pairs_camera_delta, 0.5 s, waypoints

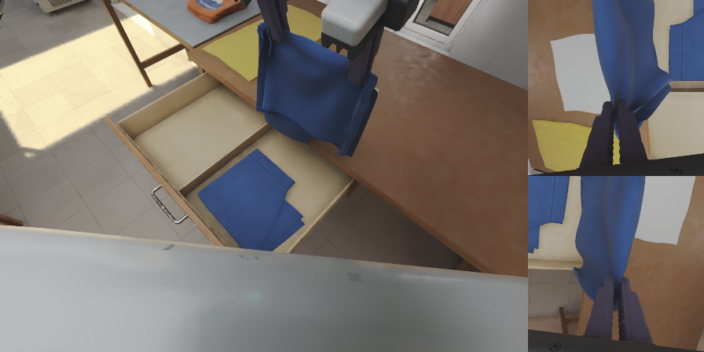R 162 -174 382, 28 20 94, 63 -78 -2, 7. L 32 -286 447, 29 20 94, -63 78 3, 7. Base. Head 6 60. Camera 674, 0 -50 -87

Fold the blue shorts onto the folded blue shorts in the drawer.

R: position x=+0 y=+25 z=+39 rotation rx=-4.9 ry=-3.3 rz=+3.9 grip=-3 | L: position x=+1 y=+23 z=+39 rotation rx=-4.6 ry=-3.3 rz=+3.9 grip=-1 | base forward=+0 left=+0 turn_left=+0.0
